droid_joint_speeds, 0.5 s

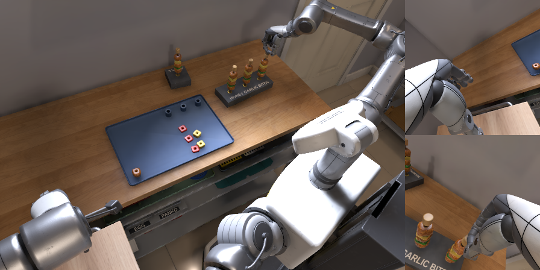R joints 91 107 -84 104 -85 56 -147, 549 -457 184, 3 12 -99, 98 -20 0, 0, tips 19 44 121, 20 53 122, 7 47 76, -11 44 67. L joints 123 128 -86 108 -75 90 -172, 360 504 324, 0 0 -100, -100 0 0, 104, tips 9 10 133, 25 -112 135, 6 -113 135, -11 -113 131. Torso joints 556. Camera 33 485 967, 39 -45 -80, -69 -72 6

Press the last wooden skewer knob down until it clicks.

[0.08, 0.00, 0.11, -0.07, 0.07, 0.19, -0.06, 0.77, -0.012, -0.089, 0.028, -0.018, 0.088, 0.036, 0.000, 0.000, 0.009, 0.000, 0.000, 0.009, 0.00, 0.00, 0.00, 0.00, 0.00, 0.00, 0.00, 0.00, 0.000, 0.000, 0.000, 0.000, 0.000, 0.000, 0.000, 0.000, 0.000, 0.000, 0.000, 0.000, 0.000]
